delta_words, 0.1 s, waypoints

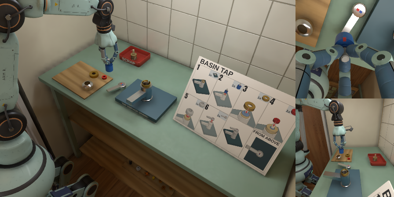R -175 636 908, 0 100 1, 73 0 -69, 6, tips 0 -10 146, 9 6 147, -10 6 146. Base. Camera 823, 0 69 72, 100 0 0

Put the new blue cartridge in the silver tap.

R right 50 up 4 near 20 tipnear 1 cw 7 open 4t500518489i476486482m522487484 B500500500
